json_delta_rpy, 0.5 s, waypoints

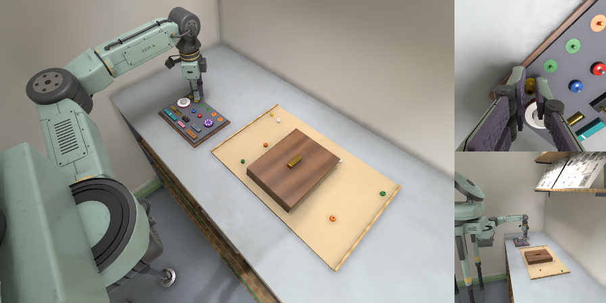R 606 415 51, 0 0 -100, -62 -78 0, 10. Base. Camera 330 -181 587, 32 48 -81, 81 -59 -3

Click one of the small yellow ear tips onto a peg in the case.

{"arm": {"position": {"x": -0.1, "y": -0.4, "z": -17.1}, "grip": 0.00}}
